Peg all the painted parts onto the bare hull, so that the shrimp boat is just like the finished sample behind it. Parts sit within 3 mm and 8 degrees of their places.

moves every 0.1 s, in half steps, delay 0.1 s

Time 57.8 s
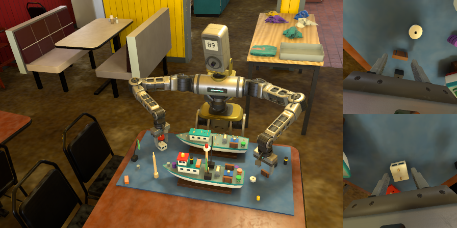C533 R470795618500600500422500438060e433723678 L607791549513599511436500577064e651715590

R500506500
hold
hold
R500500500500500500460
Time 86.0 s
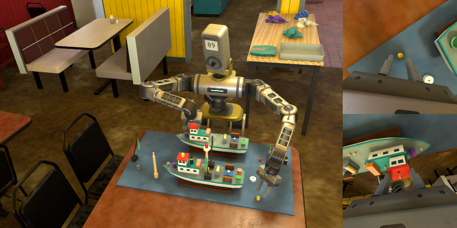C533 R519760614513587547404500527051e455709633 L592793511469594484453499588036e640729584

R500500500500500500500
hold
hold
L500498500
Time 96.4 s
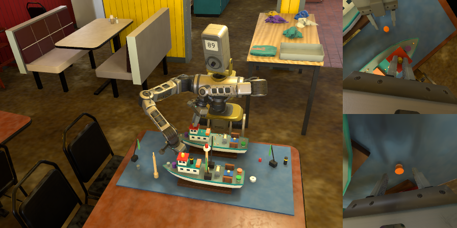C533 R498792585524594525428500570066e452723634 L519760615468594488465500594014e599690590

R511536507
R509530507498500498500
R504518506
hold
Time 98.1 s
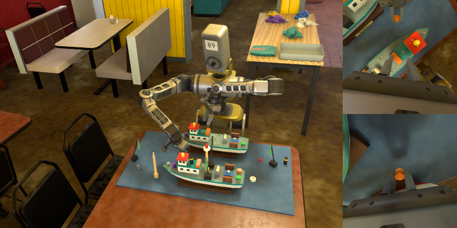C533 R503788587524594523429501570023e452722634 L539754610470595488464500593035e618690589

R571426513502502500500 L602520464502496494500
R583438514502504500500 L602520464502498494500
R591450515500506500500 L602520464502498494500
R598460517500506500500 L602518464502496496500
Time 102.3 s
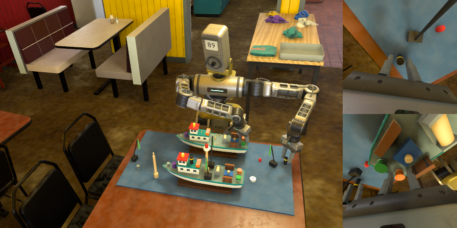C533 R590780602529594521438501579035e507712611 L641794570485599492453500589035e686730635

hold
hold
hold
L500500500500500500464
hold
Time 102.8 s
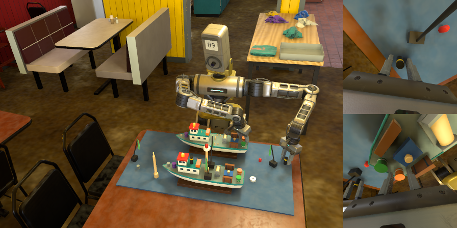C533 R590780602529594521438501579035e507712611 L640798570485599492453500588035e686729634

hold
hold
R496482496 L496482502
R487450491 L488452505500502500500
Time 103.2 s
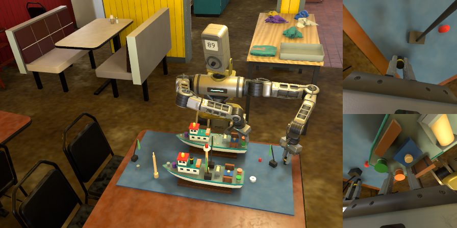C533 R590780602529594521438501579035e507712611 L640798570485599492453500588016e686729634

R479424486498500500500 L467434513500506500500
R473412486498500502500 L441434521500510500500
R456420481496498504500 L424440526500514500500
R430442473496498506500 L416448531500516500500
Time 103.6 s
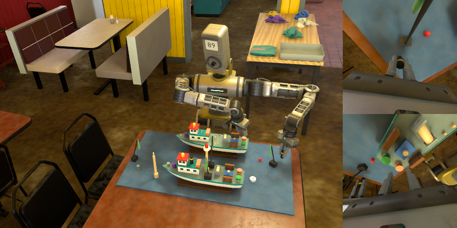C533 R586769600528594520438502579035e503705612 L635788572485599492456500590016e686729634

R409462469496496506500 L410454533500518500500
R403470465496496506500 L408458533502518500500
R403472465496498506500 L410460533502520502500
R403474465496498506500 L410460533500520502500e465458439
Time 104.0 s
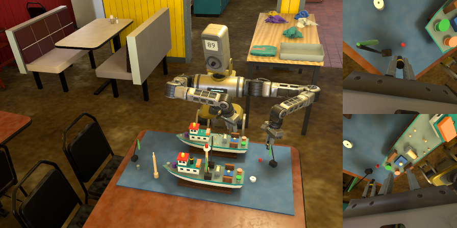C533 R568756593523596517437502577035e491700616 L614775580484599494469501595016e682724624

R401474466494496506500 L408460533500520500500e457450433
R401476466495496508500 L408464533500520500500e447448432
R401478466495496508500 L406468535502520502500e439448435
R401480464495496508500 L406472535502522502500e427448435
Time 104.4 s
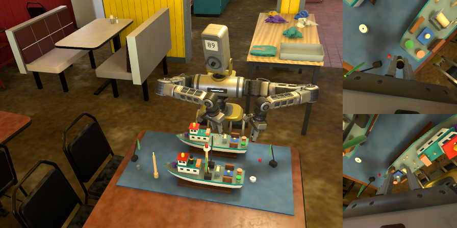C533 R546750586519597515435501576035e478698621 L595767587484599497484501599016e673714609

R399484464494498506500 L404476535500522500500e421452438
R399488464494498506500 L404480535500520502500e413456445
R399492464495496508500 L404482535500520502500
R401494464495496508500 L404486535500520502500
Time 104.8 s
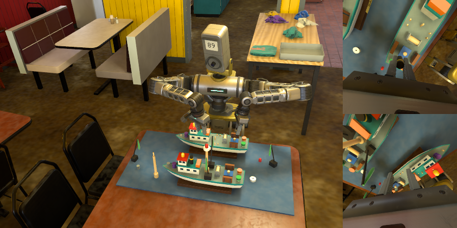C533 R524747579513598511433501574035e469698626 L574762595484599500499500600016e655703596

R399500464492496507500 L402490536500520500500
R399504464492498507500 L402490536500518500500
R399506466494498506500 L402492536500518502500e390476482
R401508464494496506500 L402494536500516502500
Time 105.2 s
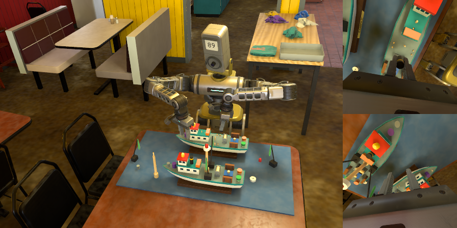C533 R502746571508599507431501572035e463700630 L553759603484599502514500599016e632697588

R399508464494496506500 L406496533500516502500
R399508464494498506500 L414504533500514502500
R401510464494498506500 L438516523500510500500
R403512463494498506500 L469528510
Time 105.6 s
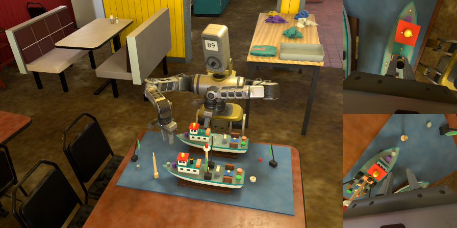C533 R480748563504600503429500571035e461703631 L533759611484599504526500597016e610694587

R421522470494498506500 L492528503
R452538482
R479536492
R494520498
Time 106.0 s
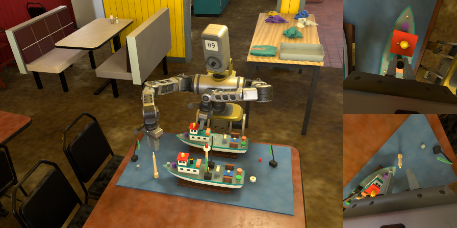C533 R464753558500600500428500570035e461707629 L529763612484599505527500596016e605696586

hold
hold
L500500498
hold
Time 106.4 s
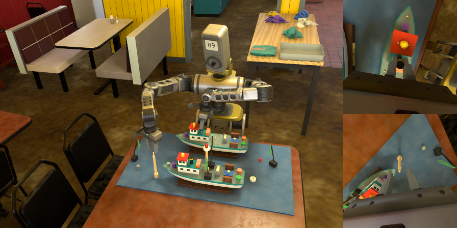C533 R463755557500600500428500570035e460708629 L529763612484599505527500596016e605696586

L500502498
L500506498
L500508500
L500510500
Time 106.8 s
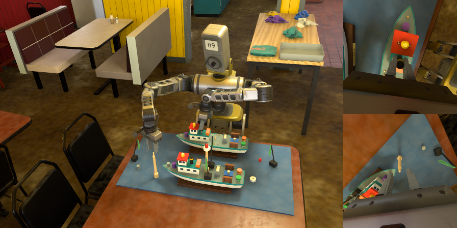C533 R463755557500600500428500570035e460708629 L529764612484599505527500596016e605697586

L500512500
L500512500
L500512500
L500512500
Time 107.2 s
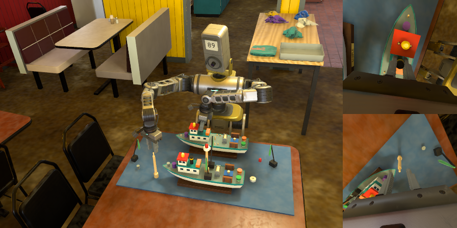C533 R463755557500600500428500570035e460708629 L529766612484599505527500596016e605698586

L500508500
L500502500500500502500
hold
hold
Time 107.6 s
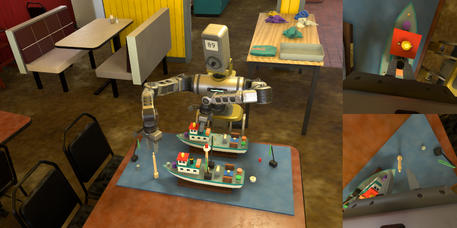C533 R463755557500600500428500570035e460708629 L529767612484599505527500596016e605698585

R500538498 L500502500500500500515
R500574498
R500578500
R502556500
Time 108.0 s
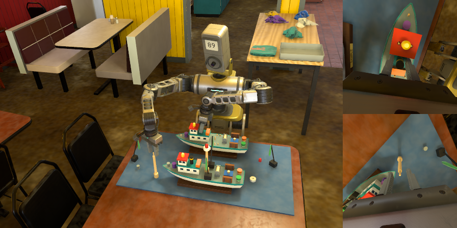C533 R463761557500600500428500570035e459711629 L529768612483598505527500596031e605699585

R500538500
R498530500
R500516500 L500500500
hold
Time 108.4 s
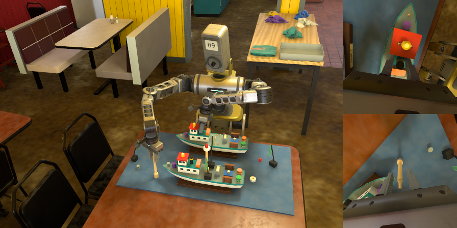C533 R463773557500600500428500570035e458716629 L529768612483598505527500596031e605699585

hold
R500500500
R500500500500498500465 L500500500500500500519
hold
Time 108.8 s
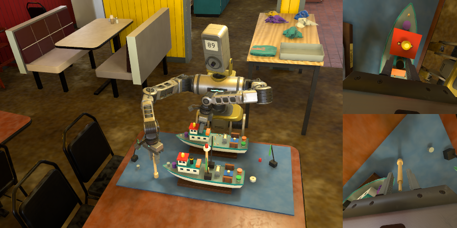C533 R463774557500600500428500570034e458716629 L529768612483598505527500596034e605699585

hold
hold
R500494500 L500494500
R500466500e504478502 L506464500
R500432500 L510430497
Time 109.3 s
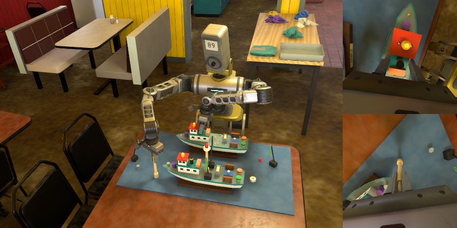C533 R463774557500600500428500569011e458716629 L529768612483598505527500596050e605698585

R506408504 L510406495500500498500e521458518
R513402507 L509402489
R525402514500502500500 L521430460500498496500
R540406523500504500500 L534468427500496496500
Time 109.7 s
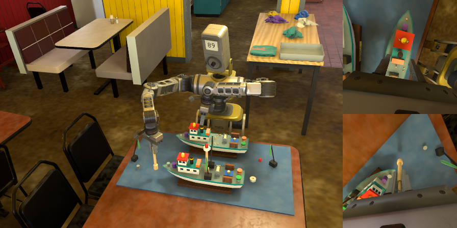C533 R464756558500600500428500569011e460707630 L531749611484599504527500596050e609691588

R555422532 L541504409500496496500
R567438541502504500500 L543526406500496494500
R580456548 L545536406498496494500
R586470550500504500500 L549538406498496494500
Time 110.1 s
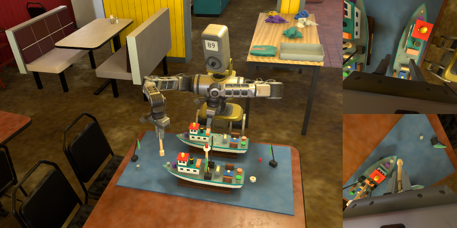C533 R476738564500600500430500571011e460698633 L539747593487599504525499597050e618695587

R588480551500506498500 L553538410498494494500e536522495
R590486553502506498500e505474512 L558538415498494494500
R590490553 L564538421498496494500
R590490553500504500500 L572538424498496494500
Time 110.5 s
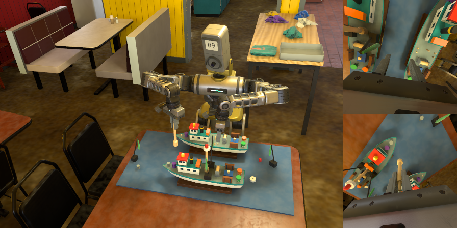C533 R492733574500600500432500573011e460693637 L549755576490600502521500598050e626700585

R590490553 L577538430498496494500
R590488553502504498500 L579538438500496494500
R590488553502504498500 L582540442500496494500
R592490553500504500500 L584544445498496494500
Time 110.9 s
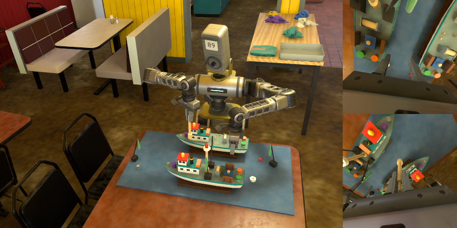C533 R512731586499600500434500575011e464688637 L565763560495600501519500598050e636706585

R590494553500504500500 L580552450498496494500
R590500551502504500500 L575562454500496496500e531526508
R586516550502504498500 L559578461500496496500e518528503
R580534548500504498500 L544586473
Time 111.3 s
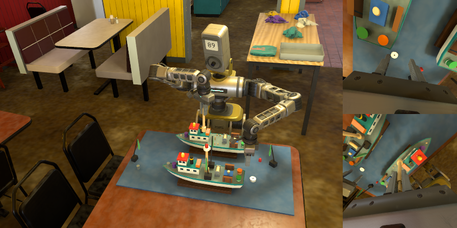C533 R534730598499600500437499578011e473682635 L584775547499600501515499599050e644712587

R559556536 L525582484
R540568523 L510566493
R519562511 L502536498
R504546504e505508492 L500512500
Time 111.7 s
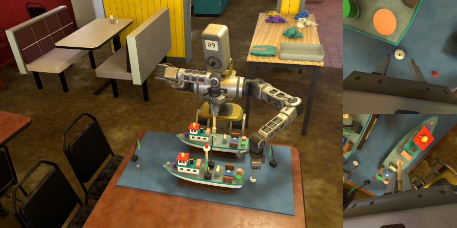C533 R548740606500600500438500579011e480682630 L590792543500600501514499599050e645720586

R500524500
hold
R500500500
hold
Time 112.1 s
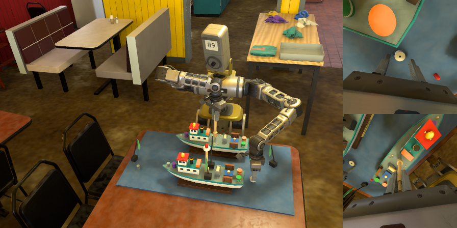C533 R549747606500600500438500579011e480683629 L590794543500600500514500599050e645720586

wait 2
R498502502
R498506502
R500510500
R500512500
R500512500
